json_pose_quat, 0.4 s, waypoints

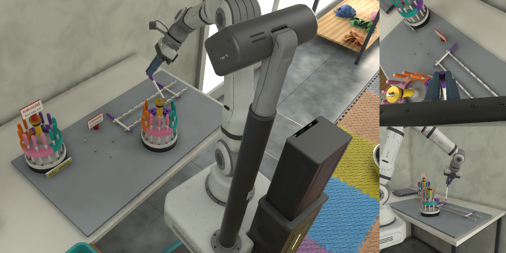R 521 -12 233, 14 60 -79, 85 -48 -21, 9. Base. Camera -361 610 1033, 51 -49 -70, -64 -76 6
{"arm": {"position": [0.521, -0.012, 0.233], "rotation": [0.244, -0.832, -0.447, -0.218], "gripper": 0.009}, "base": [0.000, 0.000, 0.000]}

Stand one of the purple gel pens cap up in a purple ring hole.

{"arm": {"position": [0.459, 0.017, 0.274], "rotation": [0.319, -0.693, -0.536, -0.362], "gripper": 0.006}}
